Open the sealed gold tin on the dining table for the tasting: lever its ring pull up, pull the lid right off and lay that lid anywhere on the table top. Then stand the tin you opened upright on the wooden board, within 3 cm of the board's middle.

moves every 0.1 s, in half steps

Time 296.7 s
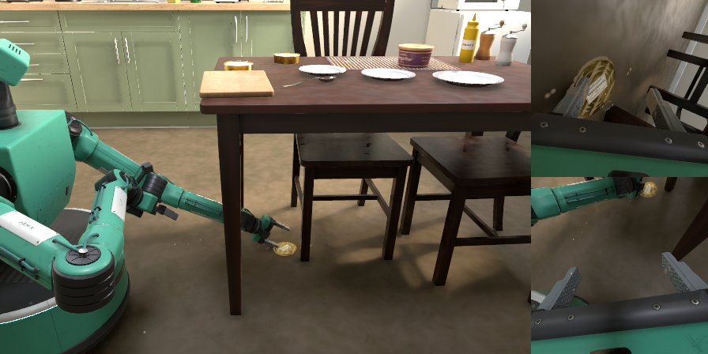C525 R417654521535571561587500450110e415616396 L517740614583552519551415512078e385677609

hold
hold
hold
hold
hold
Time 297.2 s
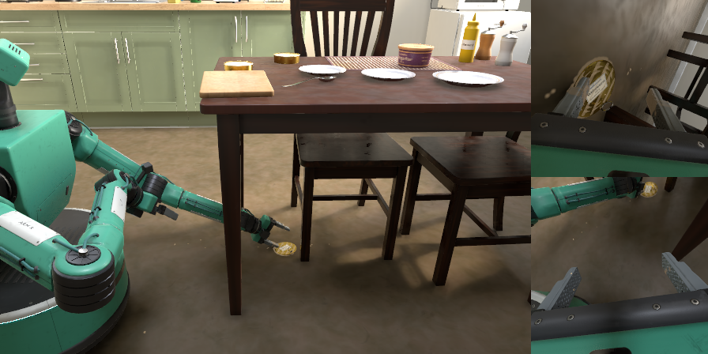C525 R417654521535571561587500450110e415616396 L517740614583552519551415512078e385677609

hold
hold
hold
hold
hold
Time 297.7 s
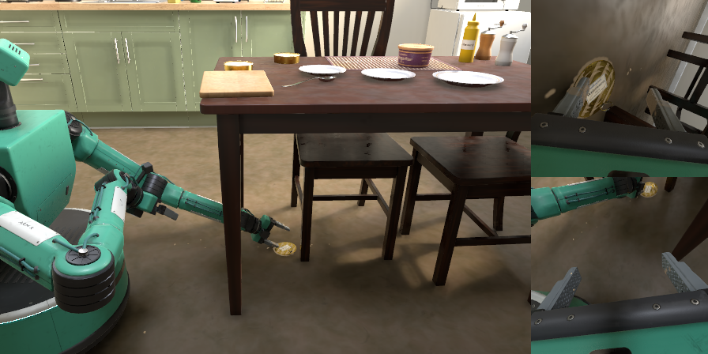C525 R417654521535571561587500450110e415616396 L517740614583552519551415512078e385677609

hold
hold
hold
hold
hold
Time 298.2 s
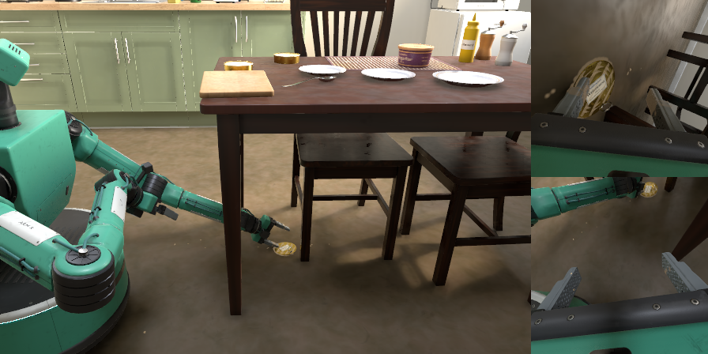C525 R417654521535571561587500450110e415616396 L517740614583552519551415512078e385677609

hold
hold
hold
hold
hold
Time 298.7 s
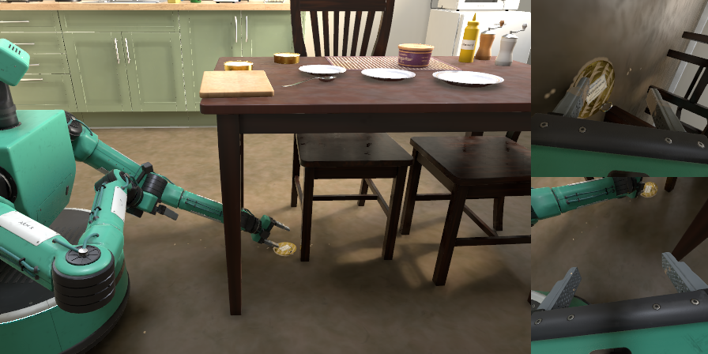C525 R417654521535571561587500450110e415616396 L518740614583552519551415512078e385677609

hold
hold
hold
hold
hold
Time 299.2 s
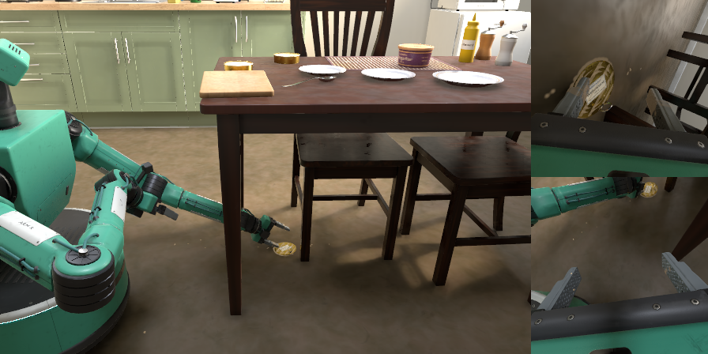C525 R417654521535571561587500450110e415616396 L518740614583552519551415512078e385677609

hold
hold
hold
hold
hold
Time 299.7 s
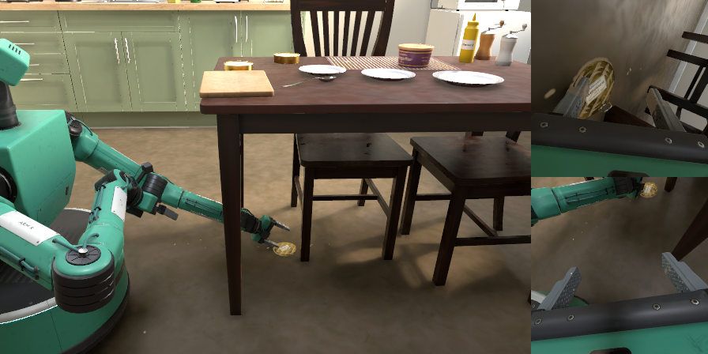C525 R417654521535571561587500450110e415616396 L518740614583552519551415512078e385677609

hold
hold
hold
hold
hold
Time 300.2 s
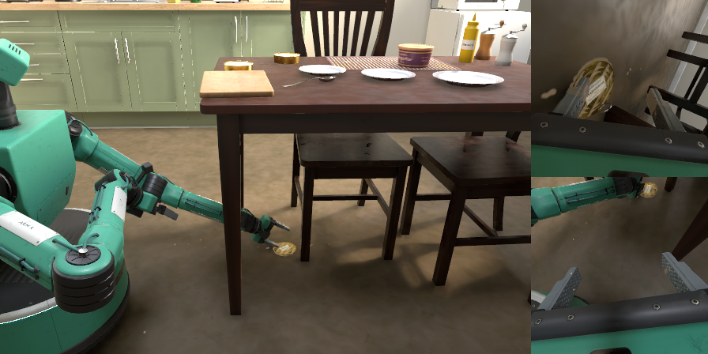C525 R417654521535571561587500450110e415616396 L517740614583552519551415512078e385677609

hold
hold
hold
hold
hold
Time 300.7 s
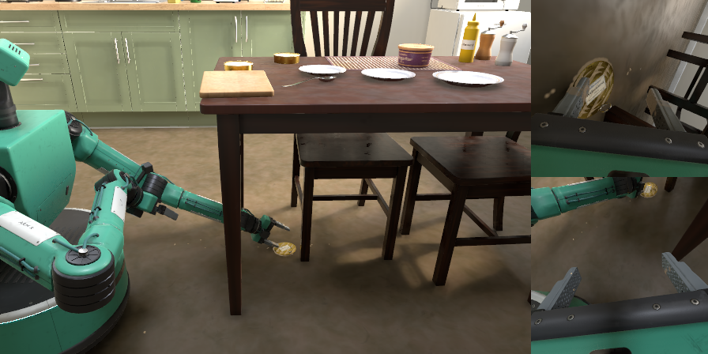C525 R417654521535571561587500450110e415616396 L517740614583552519551415512078e385677609

hold
hold
hold
hold
hold
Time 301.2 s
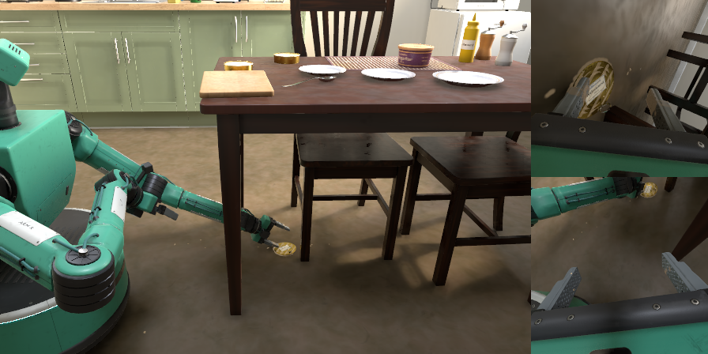C525 R417654521535571561587500450110e415616396 L517740614583552519551415512078e385677609

hold
hold
hold
hold
hold
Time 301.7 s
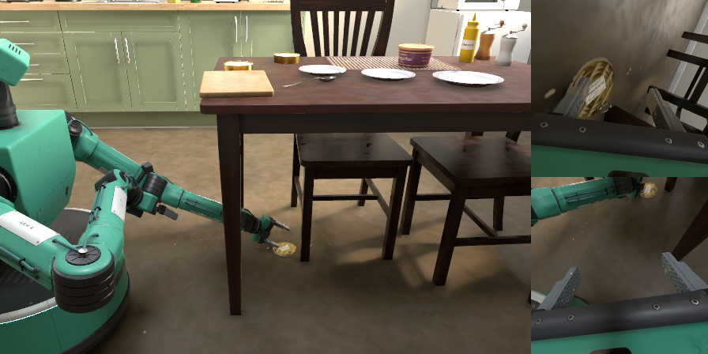C525 R417654521535571561587500450110e415616396 L518740614583552519551415512078e385677609

hold
hold
hold
hold
hold
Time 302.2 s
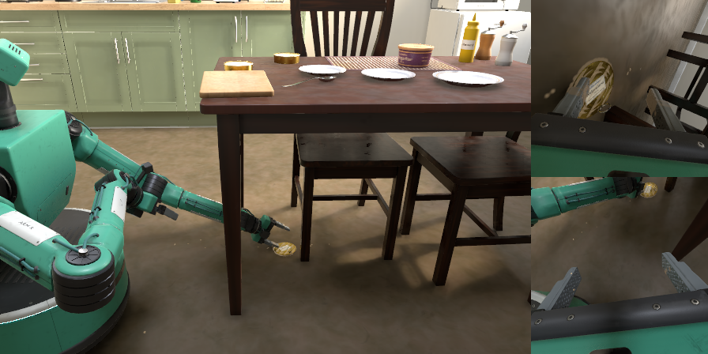C525 R417654521535571561587500450110e415616396 L518740614583552519551415512078e385677609

hold
hold
hold
hold
hold
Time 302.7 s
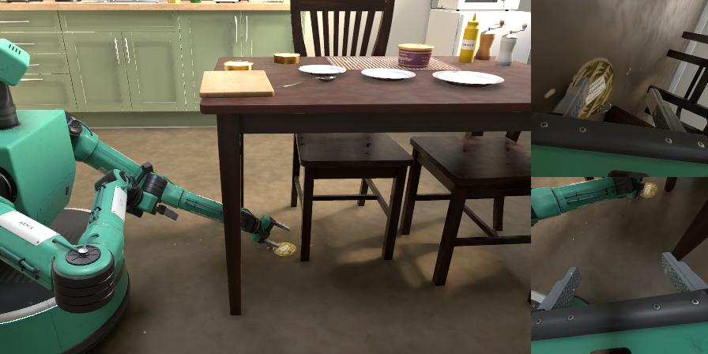C525 R417654521535571561587500450110e415616396 L518740614583552519551415512078e385677609

hold
hold
hold
hold
hold
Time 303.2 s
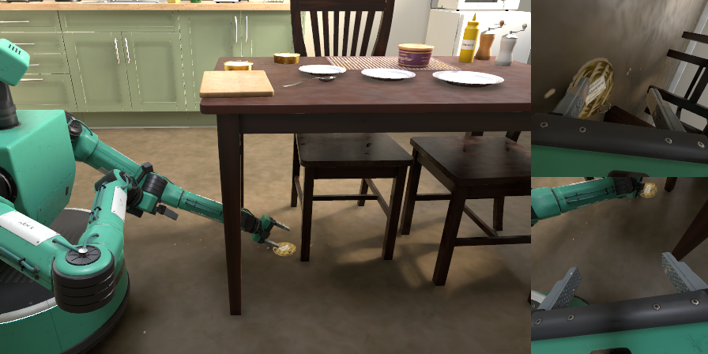C525 R417654521535571561587500450110e415616396 L518740614583552519551415512078e385677609

hold
hold
hold
hold
hold
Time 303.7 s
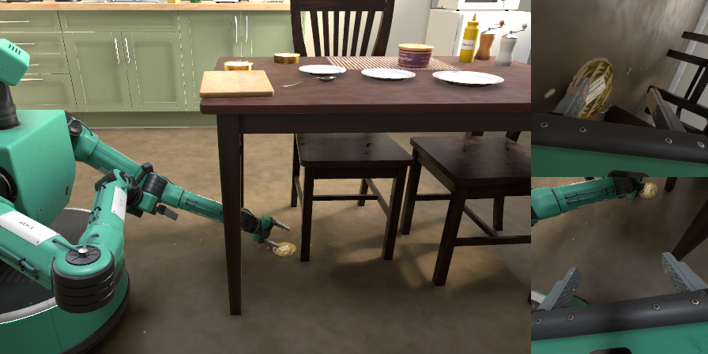C525 R417654521535571561587500450110e415616396 L518740614583552519551415512078e385677608

hold
hold
hold
hold
hold
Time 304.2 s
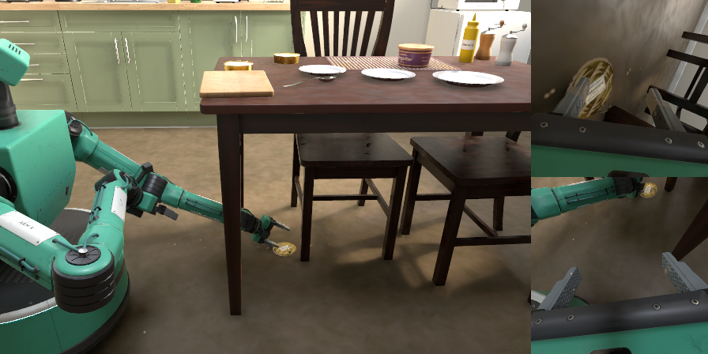C525 R417654521535571561587500450110e415616396 L518740614583552519551415512078e385677608

hold
hold
hold
hold
hold
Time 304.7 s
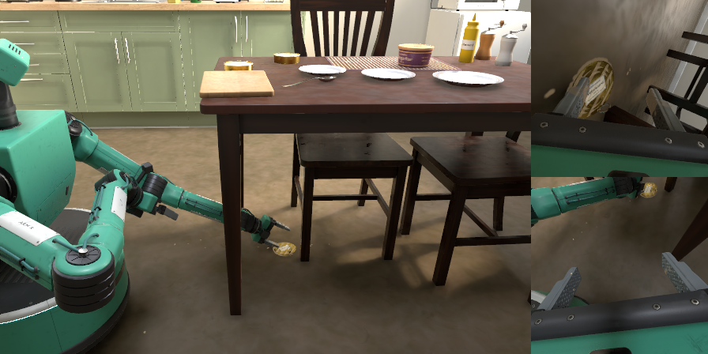C525 R417654521535571561587500450110e415616396 L518740614583552519551415512078e385677608

hold
hold
hold
hold
hold
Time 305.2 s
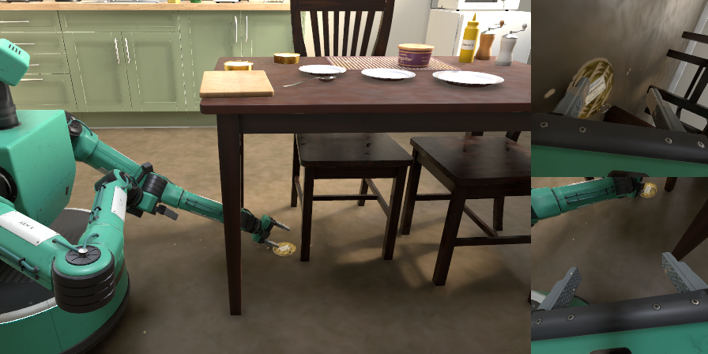C525 R417654521535571561587500450110e415616396 L518740614583552519551415512078e385677608

hold
hold
hold
hold
hold
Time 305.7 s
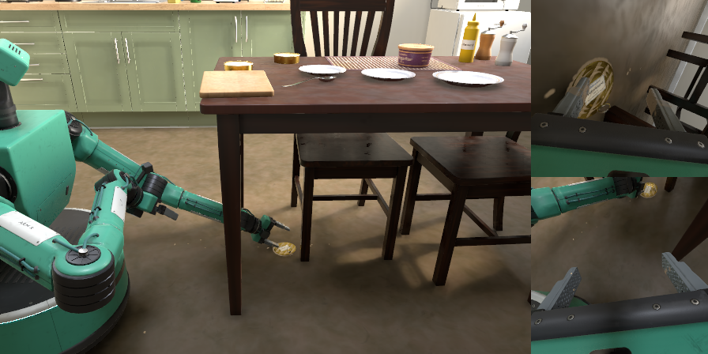C525 R417654521535571561587500450110e415616396 L518740614583552519551415512078e385677608

hold
hold
hold
hold
hold
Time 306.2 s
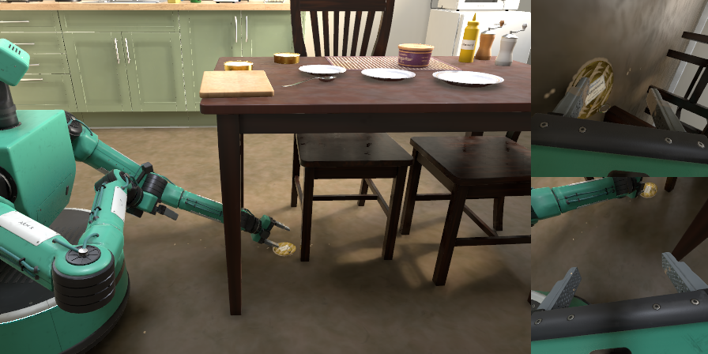C525 R417654521535571561587500450110e415616396 L518740614583552519551415512078e385677608

hold
hold
hold
hold
hold
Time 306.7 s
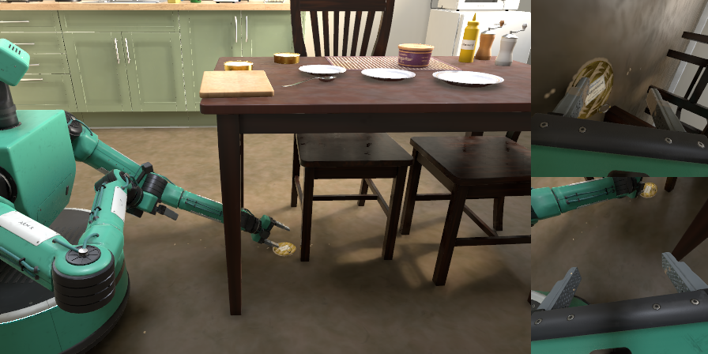C525 R417654521535571561587500450110e415616396 L518740614583552519551415512078e385677609

hold
hold
hold
hold
hold
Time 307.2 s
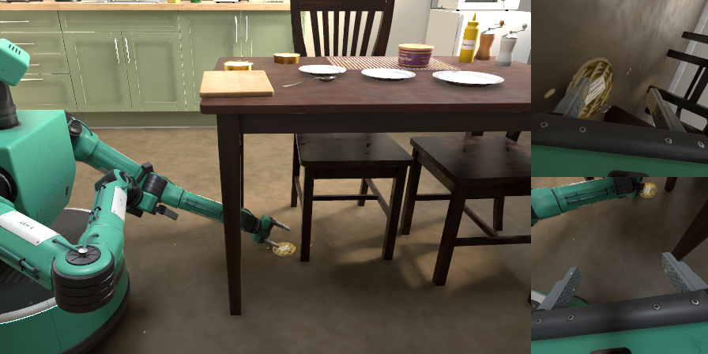C525 R417654521535571561587500450110e415616396 L518740614583552519551415512078e385677609

hold
hold
hold
hold
hold
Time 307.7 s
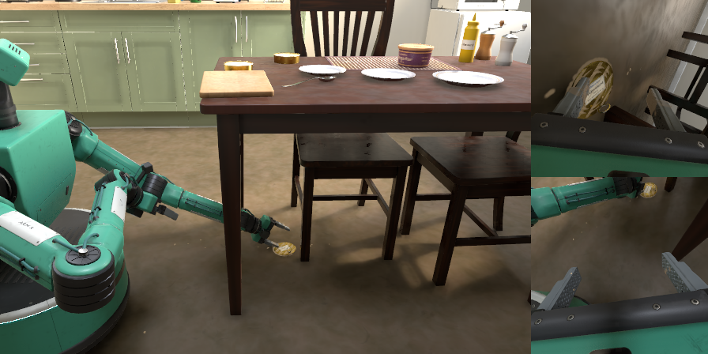C525 R417654521535571561587500450110e415616396 L518740614583552519551415512078e385677609

hold
hold
hold
hold
hold
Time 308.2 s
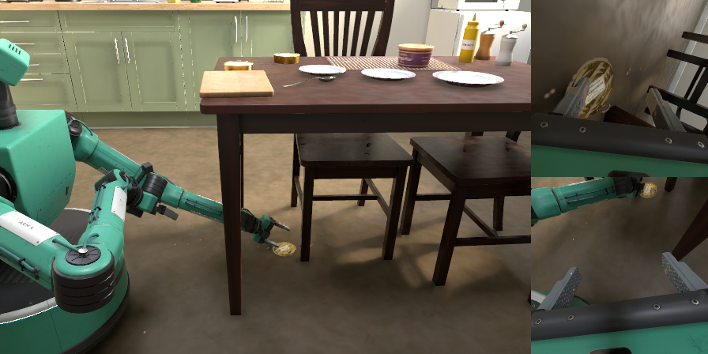C525 R417654521535571561587500450110e415616396 L518740614583552519551415512078e385677608

hold
hold
hold
hold
hold
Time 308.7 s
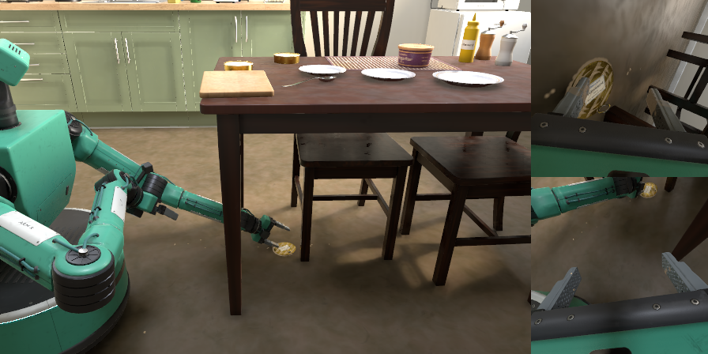C525 R417654521535571561587500450110e415616396 L518740614583552519551415512078e385677609

hold
hold
hold
hold
hold
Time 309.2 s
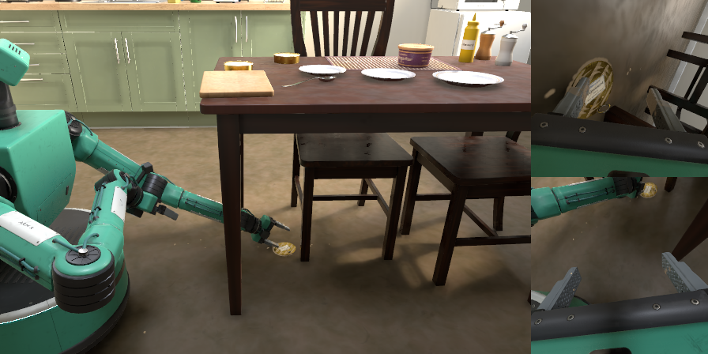C525 R417654521535571561587500450110e415616396 L518740614583552519551415512078e385677609

hold
hold
hold
hold
hold
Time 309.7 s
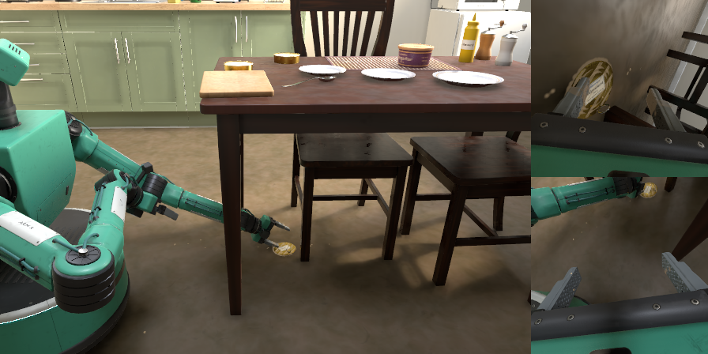C525 R417654521535571561587500450110e415616396 L518740614583552519551415512078e385677609

hold
hold
hold
hold
hold
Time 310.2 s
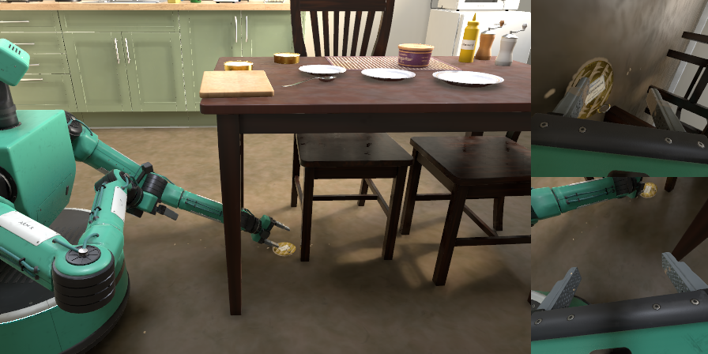C525 R417654521535571561587500450110e415616396 L518740614583552519551415512078e385677609

hold
hold
hold
hold
hold
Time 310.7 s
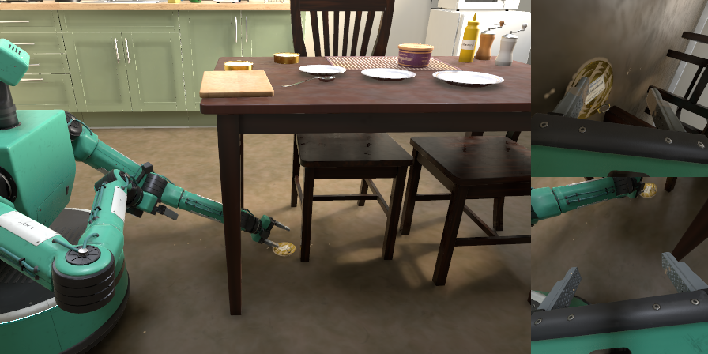C525 R417654521535571561587500450110e415616396 L518740614583552519551415512078e385677608

hold
hold
hold
hold
hold
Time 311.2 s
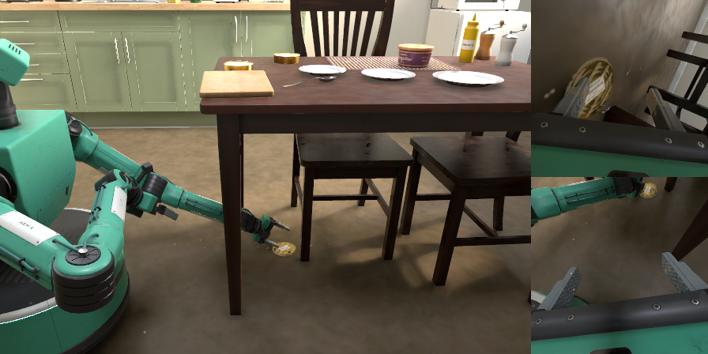C525 R417654521535571561587500450110e415616396 L518740614583552519551415512078e385677608

hold
hold
hold
hold
hold
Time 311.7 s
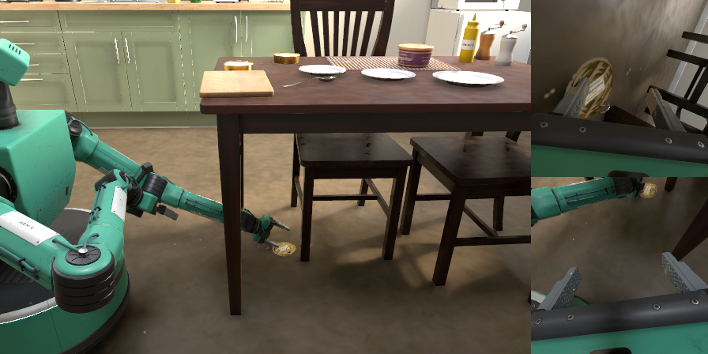C525 R417654521535571561587500450110e415616396 L518740614583552519551415512078e385677608

hold
hold
hold
hold
hold
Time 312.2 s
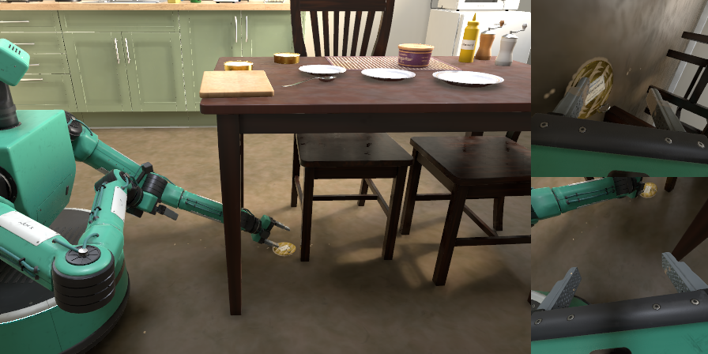C525 R417654521535571561587500450110e415616396 L518740614583552519551415512078e385677608

hold
hold
hold
hold
hold
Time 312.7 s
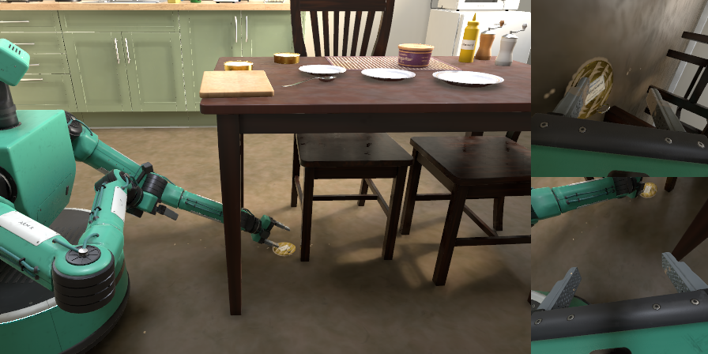C525 R417654521535571561587500450110e415616396 L518740614583552519551415512078e385677608

hold
hold
hold
hold
hold
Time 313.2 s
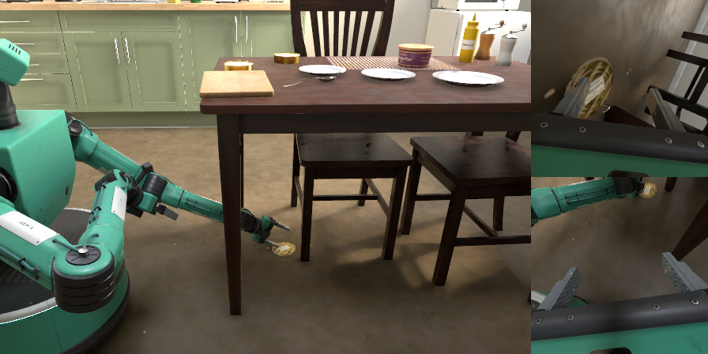C525 R417654521535571561587500450110e415616396 L518740614583552519551415512078e385677608

hold
hold
hold
hold
hold
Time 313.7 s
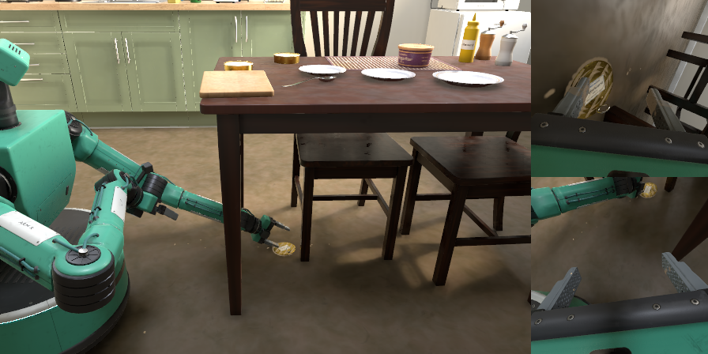C525 R417654521535571561587500450110e415616396 L518740614583552519551415512078e385677608

hold
hold
hold
hold
hold
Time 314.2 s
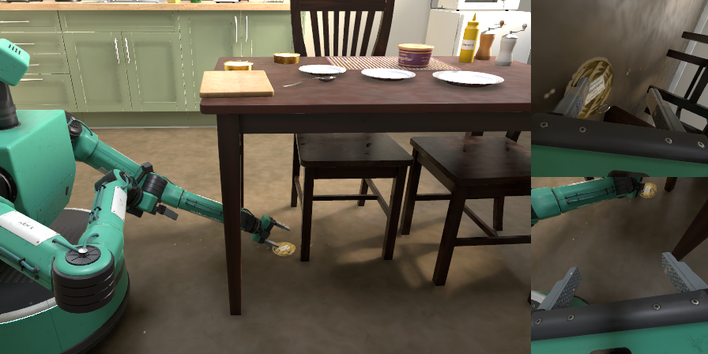C525 R417654521535571561587500450110e415616396 L518740614583552519551415512078e385677608

hold
hold
L500500500
L507490499
L516488499
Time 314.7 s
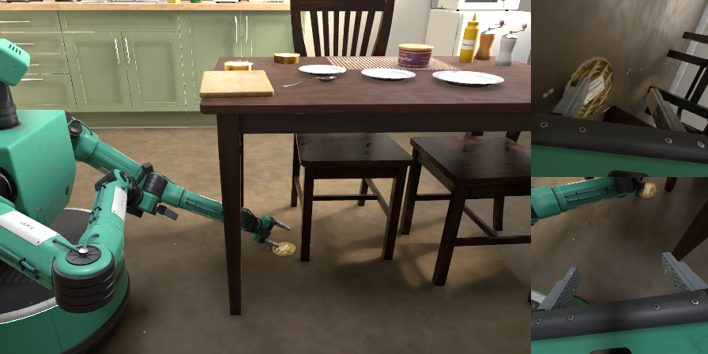C525 R417654521535571561587500450110e415616396 L518740614583553519551415512080e386677609

L523490498
L518498496
L508506497
L500510500
L496508498
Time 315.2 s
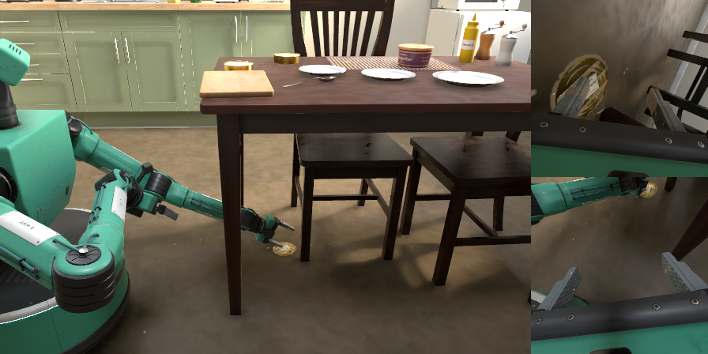C525 R417654521535571561587500450110e415616396 L522740614583553519551415512079e391674604

L490508497
L482506495e484508514
L475506496
L471508496
L468508497
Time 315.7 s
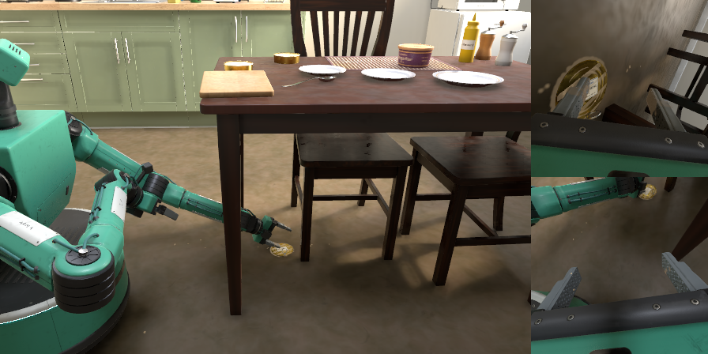C525 R417654521535571561587500450110e415616396 L518740612583552519551415512078e386677608

L464506495
L461506494
L459506493
L458506490
L458506490e456524507
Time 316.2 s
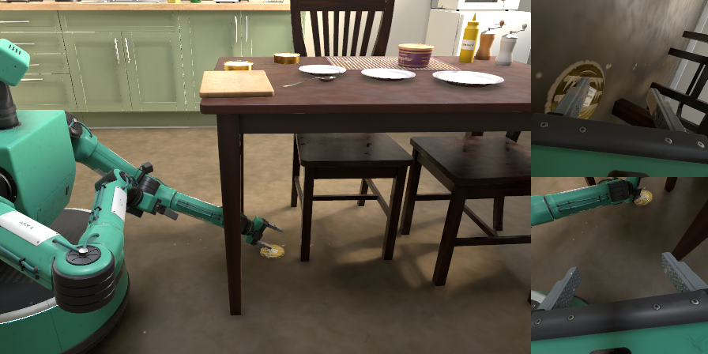C525 R417654521535571561587500450110e415616396 L509740611583552519551415512079e375682613

L456506489e455524504
L456506489
L455506491
L455506491
L455506491
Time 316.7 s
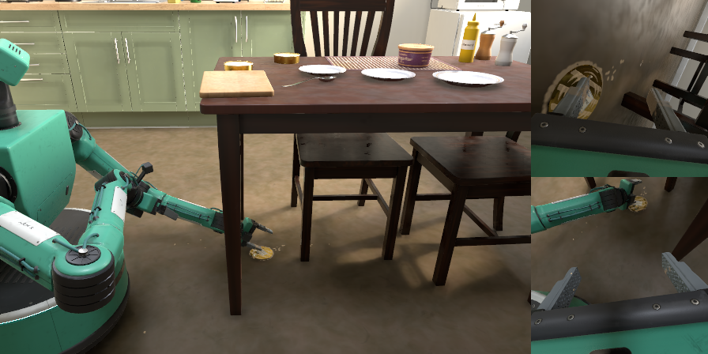C525 R417654521535571561587500450110e415616396 L498740608583552519551415512078e364687616

L460506491
L464506491
L470506494
L479506496e487500512
Le495496509
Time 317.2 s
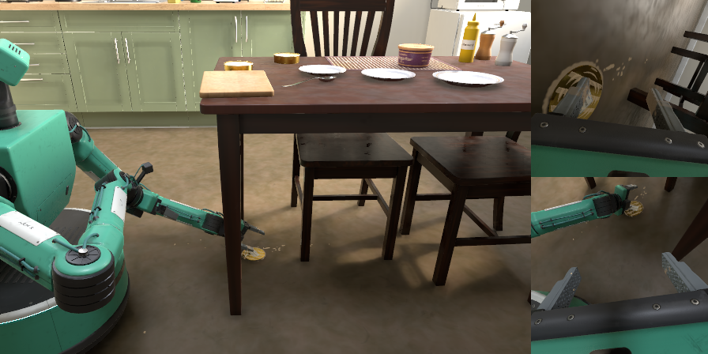C525 R417654521535571561587500450110e415616396 L491740606583552519551415512078e357689618

hold
hold
hold
hold
hold
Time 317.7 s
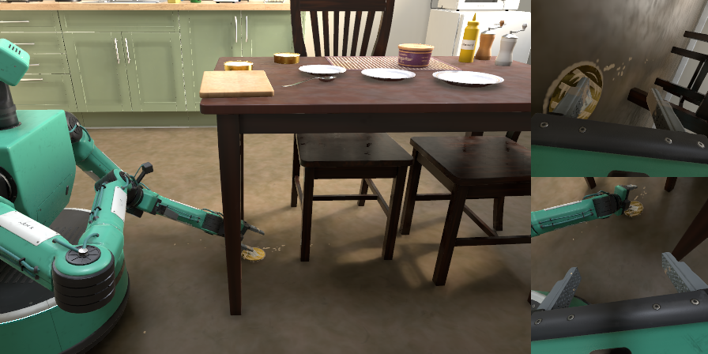C525 R417654521535571561587500450110e415616396 L490740606583552519551415512078e357689618

hold
hold
hold
hold
hold
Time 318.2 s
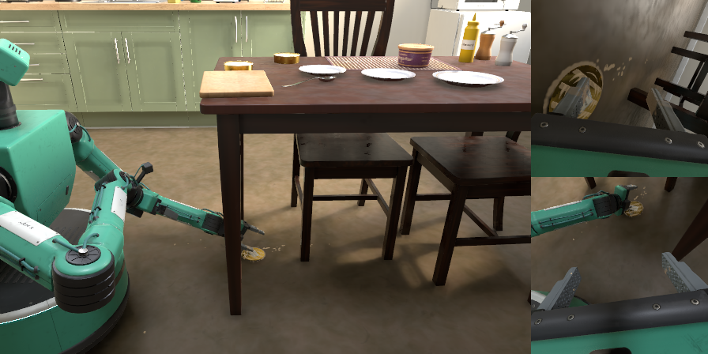C525 R417654521535571561587500450110e415616396 L490740606583552519551415512079e357689618

hold
hold
L496496500
L494484499499500502511
L494460499
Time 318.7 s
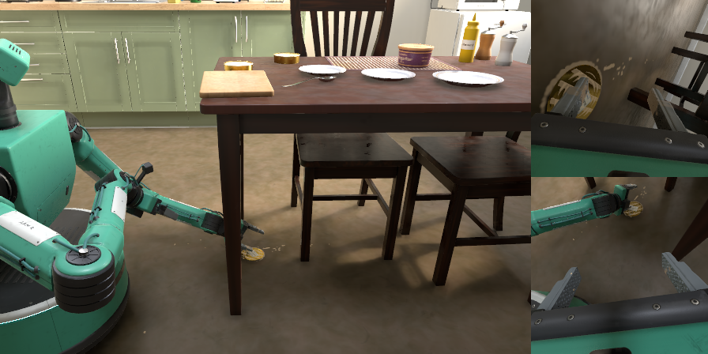C525 R417654521535571561587500450110e415616396 L490739606583553519551415512089e356688620

L493444496501504503520
L496454494506516514500
L498476490512530526500
L498494490514540534500
L496504489516544539500
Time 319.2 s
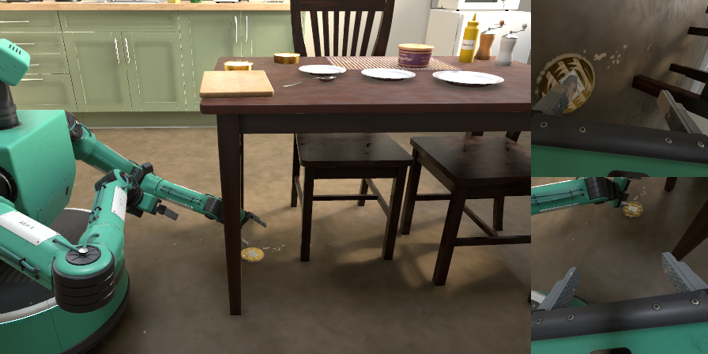C525 R417654521535571561587500450110e415616396 L489730604575566507566425494109e362676633

L496506491517544542500
L496506491517546542500
L496504491515546541500
L495504493515544541500
L495502493515546541500
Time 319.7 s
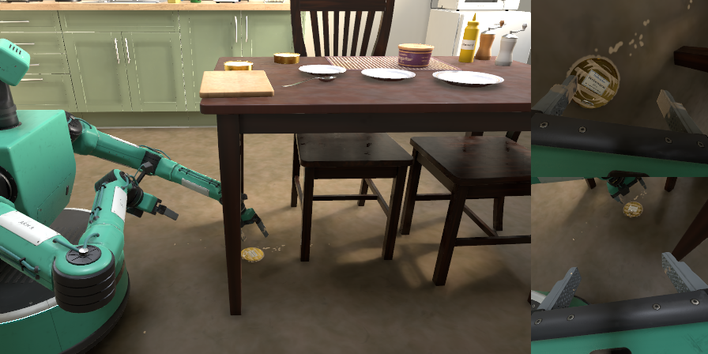C525 R417654521535571561587500450110e415616396 L488733602544589494578458453109e378661636

L495502493516546539500
L494502495516544539500
L494502495518544540500
L496508496514536534500
L496518498512528526500
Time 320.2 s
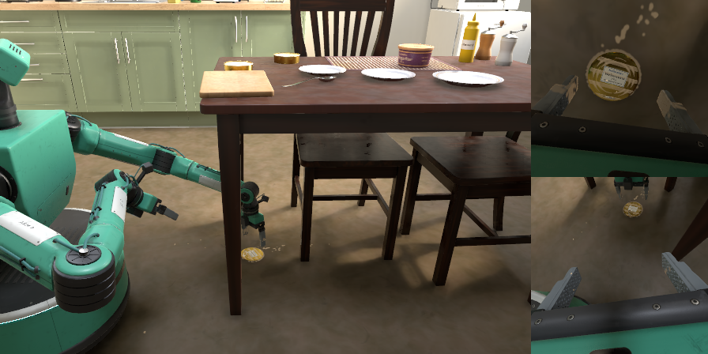C525 R417654521535571561587500450110e415616396 L486734600507600497560494420109e395655624

L497532501506516514500
L500538500
L500526500
L500506500e504498496
hold
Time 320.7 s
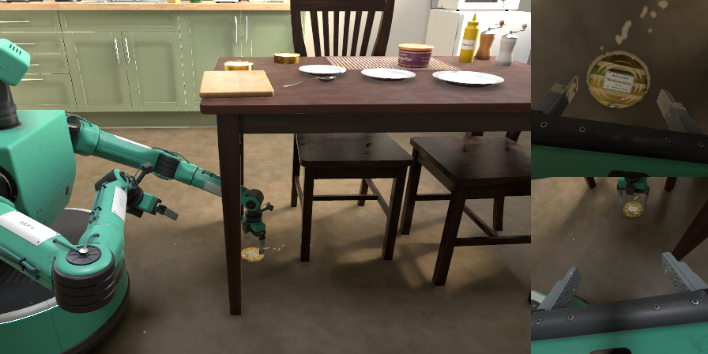C525 R417654521535571561587500450110e415616396 L486742600500600499554500416109e399656617

hold
hold
hold
hold
hold
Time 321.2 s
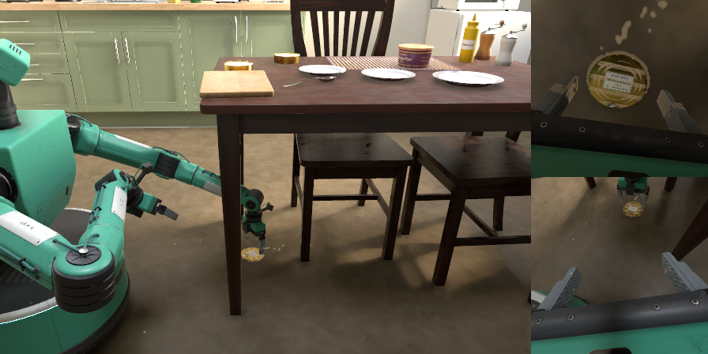C525 R417654521535571561587500450110e415616396 L486742600500600499554499416109e399656617

hold
hold
hold
L495516497500506500500
L489532495500510500500
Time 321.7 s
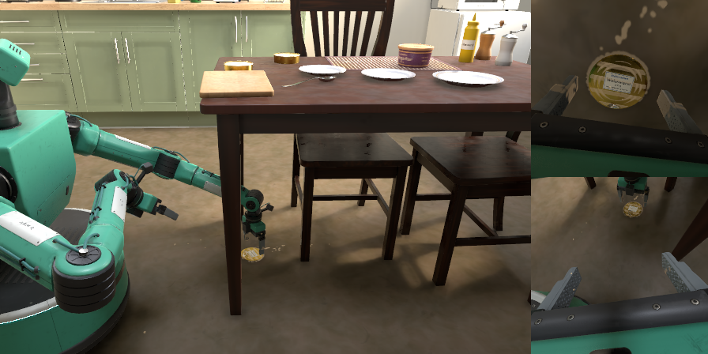C525 R417654521535571561587500450110e415616396 L486743600500600499553499415109e399657616

L491536495
L496530498
L498522499
L500514500
L500508500
